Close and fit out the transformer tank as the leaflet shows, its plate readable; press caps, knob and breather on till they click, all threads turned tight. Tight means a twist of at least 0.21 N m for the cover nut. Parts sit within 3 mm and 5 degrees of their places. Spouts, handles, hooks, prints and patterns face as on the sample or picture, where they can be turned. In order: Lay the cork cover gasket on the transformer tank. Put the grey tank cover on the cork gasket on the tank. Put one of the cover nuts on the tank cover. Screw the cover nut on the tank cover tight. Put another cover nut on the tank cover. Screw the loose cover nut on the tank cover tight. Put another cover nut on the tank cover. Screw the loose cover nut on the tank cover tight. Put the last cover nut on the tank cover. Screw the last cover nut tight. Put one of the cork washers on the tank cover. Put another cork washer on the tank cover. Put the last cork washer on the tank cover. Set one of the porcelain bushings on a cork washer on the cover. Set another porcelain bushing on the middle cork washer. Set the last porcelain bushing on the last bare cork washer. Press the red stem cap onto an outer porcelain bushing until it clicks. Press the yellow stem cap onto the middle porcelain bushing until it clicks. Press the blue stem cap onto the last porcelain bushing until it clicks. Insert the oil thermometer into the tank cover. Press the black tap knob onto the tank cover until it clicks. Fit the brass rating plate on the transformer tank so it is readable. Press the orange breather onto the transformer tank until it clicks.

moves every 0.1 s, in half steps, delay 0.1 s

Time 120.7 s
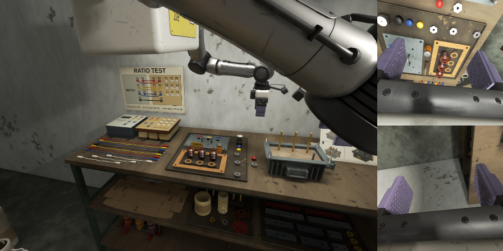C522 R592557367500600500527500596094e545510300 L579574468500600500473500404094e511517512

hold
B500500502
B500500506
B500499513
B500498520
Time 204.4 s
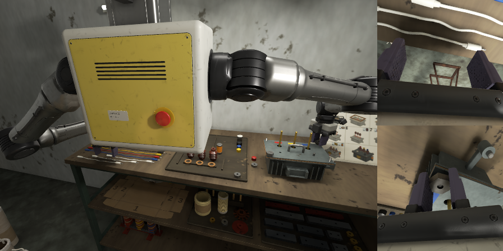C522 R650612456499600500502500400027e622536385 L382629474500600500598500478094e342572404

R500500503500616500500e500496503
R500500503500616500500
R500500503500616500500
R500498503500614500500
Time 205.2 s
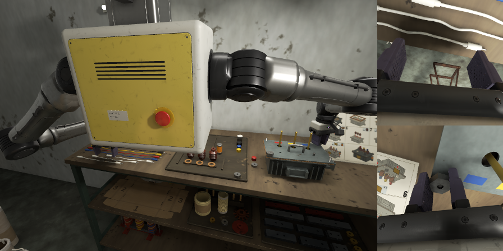C522 R650612455500600501401500514027e622536385 L382629474500600500598500478094e342572403

R502498504500616500500
R502498504500616500500
R503498506500616500500
R504498504500616500500e500496506
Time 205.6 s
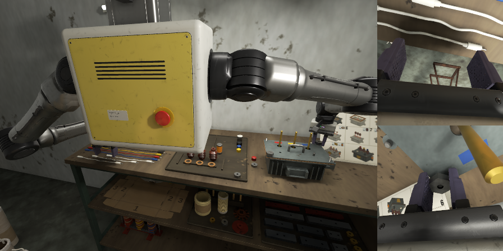C522 R650612456500600501438500578027e622536385 L382629474500600500598500478094e342572403

R504498504500616500500
R504498504500616500500
R504498504500616500500
R504498501500616500500
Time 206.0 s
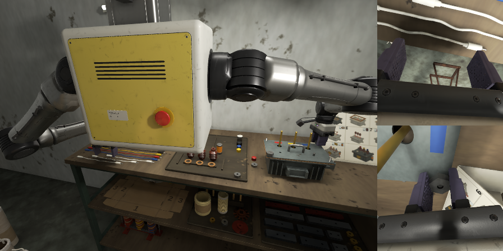C522 R650612456500600500529500596027e622536385 L382629474500600500598500478094e342572403

R504498501500616500500
R504498501500616500500e500496503
R504498501500614500500
R504498501500616500500
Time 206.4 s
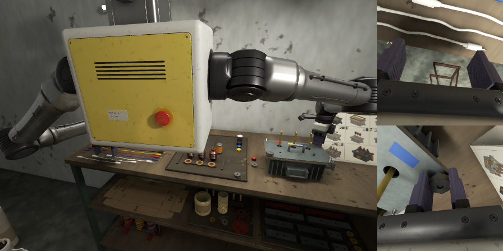C522 R650612456500600500587500550027e622536385 L382629474500600500598500478094e342572403

R503498500500610500510
R503498500500574500500
R503498500500534500500
R503498500500512500500
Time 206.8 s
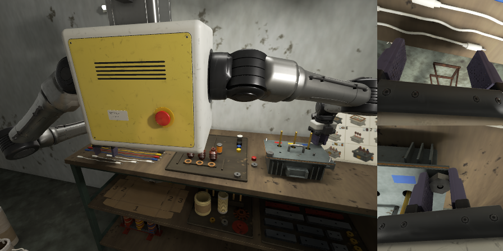C522 R651612456500600500600500495037e622537385 L382629474500600500598500478094e342572404

hold
hold
hold
hold
R500500500500452500500
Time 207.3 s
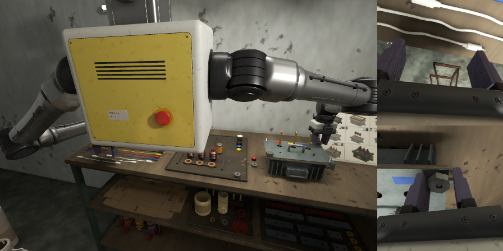C522 R651612456500600500600500498037e622537385 L382629474500600500598500478094e342572404

R499502499500404500500
R499502499500386500500e501494499
R500502500500384500500
R500502500500384500500
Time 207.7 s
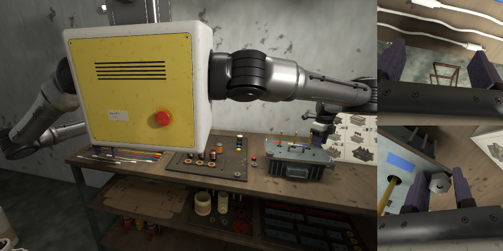C522 R650612456501600500567500574037e622536385 L382629474500600500598500478094e342572403

R499502499499384501500
R500502500499384501500
R501500501500386500500
R500500500500386500500e501494501
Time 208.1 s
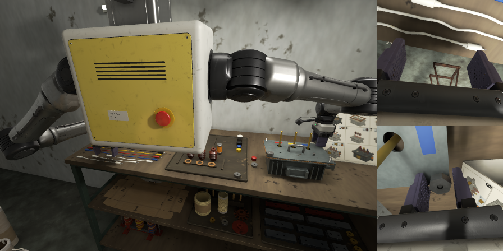C522 R650613456500600500499500600037e622537385 L382629474500600500598500478094e342572404

R499500499500384500500
R500498500501384501500
R500500500500384500500
R500500500500386500500
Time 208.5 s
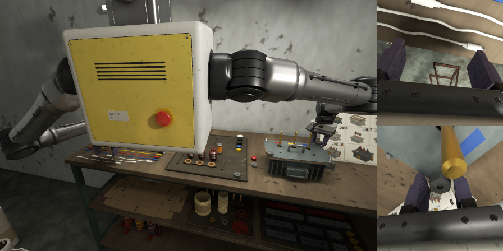C522 R650613456500600500423500564037e622536385 L382629474500600500598500478094e342572404

R499500501500386500500
R500500500500384500500e500494500
R500500500500384500500
R501500501500386500500
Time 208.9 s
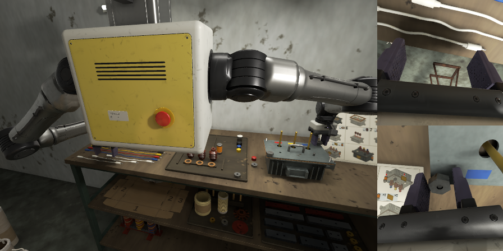C522 R650612456500600500401500483037e622536385 L382629474500600500598500478094e342572404

R500502500500384500500
R500500500500384500500
R500500500500384500500
R500500500500384500500e500494500
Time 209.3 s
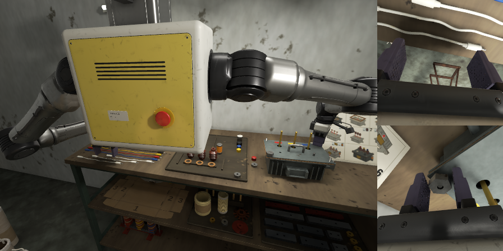C522 R650613456500600500449500414037e622537385 L382629474500600500598500478094e342572404

R500500500500386500500
R500498500501386499500
R500500500500392500463
R500500500500426500500
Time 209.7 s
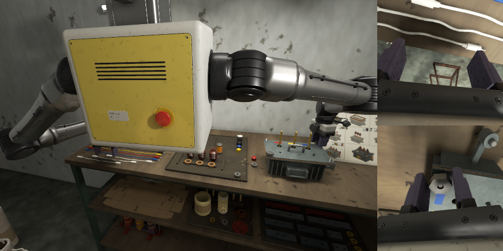C522 R650613456500600500530500405037e622536385 L382629474500600500598500478094e342572404

R500500500500464500500
hold
hold
hold
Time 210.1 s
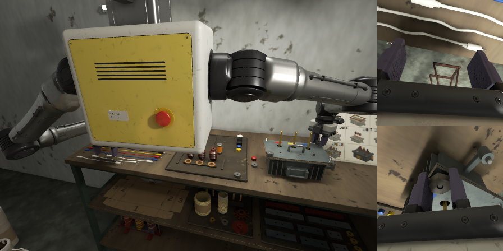C522 R650613456500600500545500411027e622536385 L382629474500600500598500478094e342572404

hold
hold
R500500500500548500500
R500500500500596500500e500496500
R500500500500614500500
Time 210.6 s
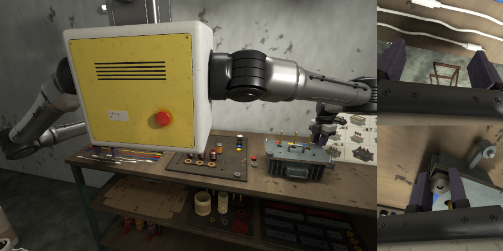C522 R650613456500600500512500401027e622536385 L382629474500600500598500478094e342572404

R500500500500614500500
R500500500500616500500
R500500500500616500500
R500500500500616500500e502496504
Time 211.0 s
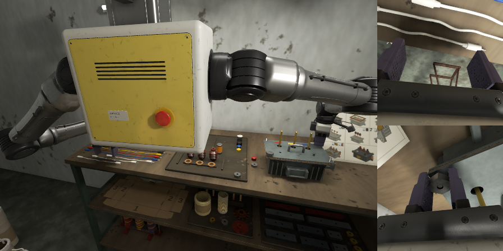C522 R650613456500600500425500434027e622536385 L382629474500600500598500478094e342572403

R500500500500616500500
R500500500500616500500
R500500500500616500500
R500500500500614500500
